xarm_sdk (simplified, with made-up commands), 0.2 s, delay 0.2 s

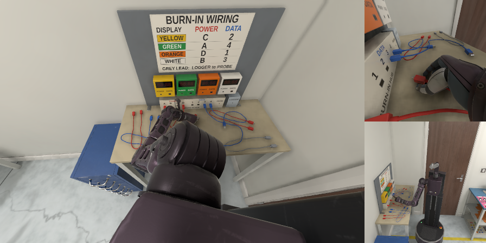R 94 -579 11, -19 -67 -71, -96 28 0, 16, tips 14 20 105, 13 59 105, 5 37 62, -8 34 55, -18 33 50. Base. Head -78 52. Camera 66 -76 605, 13 -60 -79, -98 -21 0
arm.set_servo_cartesian([94.4, -579.1, 11.2, -179.9, -44.5, -106.3])
arm.set_gripper_position(165)
arm.move_thumb(13.6, 19.6, 105.0)
arm.move_index(12.5, 59.1, 105.1)
arm.move_middle(5.4, 36.6, 62.5)
arm.move_ring(-7.9, 34.3, 55.0)
arm.move_little(-17.9, 32.5, 49.9)
base.move(0.0, 0.0, 0.0)
head.move(-77.9, 52.1)

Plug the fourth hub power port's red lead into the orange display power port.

arm.set_servo_cartesian([94.1, -579.2, 10.1, -179.9, -44.4, -106.2])
arm.set_gripper_position(94)
arm.move_thumb(12.6, 24.5, 104.1)
arm.move_index(12.7, 55.0, 105.0)
arm.move_middle(5.4, 36.7, 62.7)
arm.move_little(-17.3, 32.3, 49.2)
base.move(0.1, -0.1, 0.0)
